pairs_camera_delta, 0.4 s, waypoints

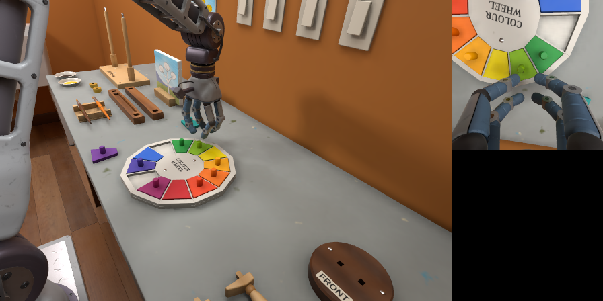R -63 -58 736, -4 85 53, -77 -36 52, 22, tips 18 -19 146, 18 19 146, -18 14 144, -18 -14 144. Camera 1201, 4 -85 -53

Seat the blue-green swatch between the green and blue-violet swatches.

position x=-33 y=-67 z=+110 rotation rx=+0.5 ry=-6.6 rz=-4.4 grip=+2 thumb thumb_x=+0 thumb_y=-1 thumb_z=+0 index index_x=+0 index_y=+2 index_z=+1 middle middle_x=+0 middle_y=+7 middle_z=+2 ring ring_x=+0 ring_y=-7 ring_z=+2
